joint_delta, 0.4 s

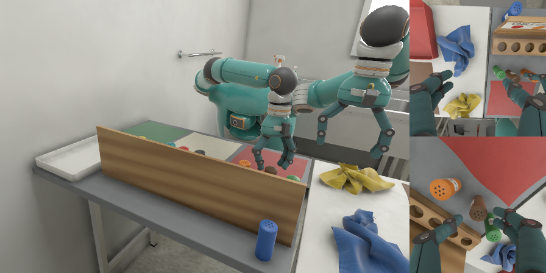R joints 146 4 -94 41 121 -86 -70, 504 214 98, 5 6 -100, -72 70 0, 54, tips 0 -36 146, 12 35 147, -12 35 147. L joints 148 79 -99 68 -68 106 -70, 562 375 226, 1 0 -100, 0 -100 0, 90, tips 0 54 146, 12 -53 147, -12 -53 147. Torso joints 356. Base. Camera 1136 316 425, -82 -42 -38, -48 88 5

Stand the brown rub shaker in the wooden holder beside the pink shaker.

R486503498522489518512497t500501501i500498500m500498500 L500500500500500500500501t500500500i500500500m500500500
